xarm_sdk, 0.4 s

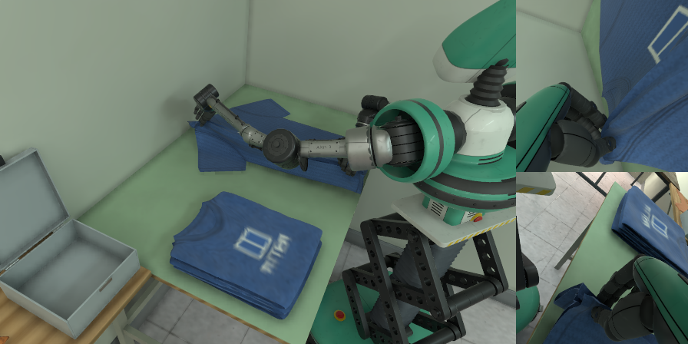R 246 138 90, 0 -1 -100, -60 80 -1, 1, tips 15 42 122, 16 59 125, 4 57 125, -13 54 122, -28 54 109. L 677 512 88, 36 30 -89, -69 72 -4, 0, tips 17 -38 125, 20 -56 126, 3 -51 127, -12 -47 122, -28 -49 109. Base. Camera -422 834 792, 69 -36 -63, -40 -91 8
right.set_servo_cartesian([245.7, 137.7, 89.9, -179.7, -0.1, -142.8])
right.set_gripper_position(10)
right.move_thumb(14.8, 41.9, 122.3)
right.move_index(16.3, 59.0, 124.6)
right.move_middle(4.0, 57.0, 124.9)
right.move_ring(-12.7, 53.5, 122.0)
right.move_little(-27.6, 54.5, 109.2)
left.set_servo_cartesian([677.0, 512.1, 87.8, -177.7, 27.6, -135.4])
left.set_gripper_position(4)
left.move_thumb(17.1, -38.1, 124.7)
left.move_index(20.1, -56.0, 126.0)
left.move_middle(2.7, -51.1, 126.5)
left.move_ring(-12.4, -47.2, 121.8)
left.move_little(-27.8, -49.1, 109.0)
base.move(0.0, 0.0, 0.0)

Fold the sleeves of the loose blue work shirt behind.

right.set_servo_cartesian([247.4, 134.3, 117.1, -179.7, -0.1, -143.3])
right.set_gripper_position(0)
right.move_thumb(20.8, 74.0, 104.1)
right.move_index(19.9, 38.6, 116.3)
right.move_middle(4.9, 46.8, 120.4)
right.move_ring(-12.0, 52.2, 122.0)
right.move_little(-27.5, 54.4, 109.3)
left.set_servo_cartesian([680.8, 509.1, 115.0, -177.4, 28.0, -134.7])
left.set_gripper_position(0)
left.move_thumb(16.9, -57.9, 117.1)
left.move_index(20.1, -42.8, 121.0)
left.move_middle(4.1, -43.3, 122.7)
left.move_ring(-12.4, -47.1, 121.8)
left.move_little(-27.7, -49.0, 109.0)
base.move(0.0, 0.1, 0.0)
